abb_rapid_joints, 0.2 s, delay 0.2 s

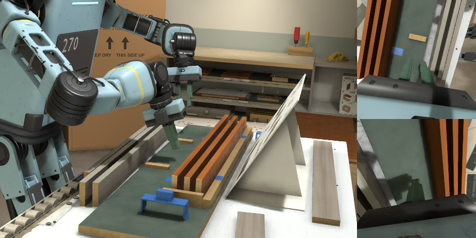R joints 66 28 -77 112 -140 86 -13, 431 -68 68, 34 10 -94, 94 0 34, 0. L joints 67 61 -69 126 -107 69 -30, 380 204 127, 14 -34 -93, -99 -2 -15, 23. Torso joints 499. Base. Camera 799 -1407 494, -25 94 -25, 96 27 5
T_ROB_R: MoveAbsJ [65.7,28.4,-77.0,111.8,-139.5,86.0,-13.3], vmax, fine, tool0;
T_ROB_R: g_MoveTo 0.0;
T_ROB_L: MoveAbsJ [67.2,61.5,-69.2,125.8,-106.6,69.2,-29.8], vmax, fine, tool0;
T_ROB_L: g_MoveTo 22.5;
Set_torso [499.4];
Set_base [0.0,0.0,0.0];

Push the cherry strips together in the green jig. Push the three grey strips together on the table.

T_ROB_R: MoveAbsJ [66.3,22.4,-78.3,102.5,-140.7,84.3,-14.9], vmax, fine, tool0;
T_ROB_R: g_MoveTo 0.3;
T_ROB_L: MoveAbsJ [59.7,82.5,-68.2,134.0,-104.0,56.5,-40.0], vmax, fine, tool0;
Set_base [-0.2,0.1,0.0];
